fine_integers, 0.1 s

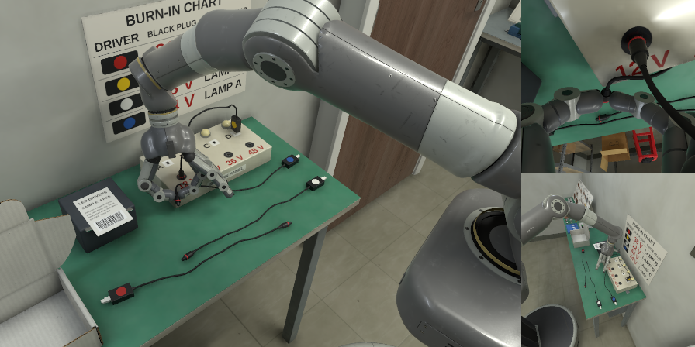R 659 106 52, -30 13 -94, -56 -83 7, 5, tips 0 -18 158, 30 110 168, 0 11 160, -30 110 168. Base. Camera 137 560 754, 42 -61 -67, -78 -62 8
65872,10616,5191,-29242,9145,5171,535,0,-1768,15760,3034,10961,16840,0,1096,16000,-3034,10958,16832,0,0,0

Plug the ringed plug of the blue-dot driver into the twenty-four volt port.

66013,10573,3775,-29189,9269,5168,0,0,-1529,15661,3034,10932,16863,0,853,15891,-3034,11058,16832,-1,0,0
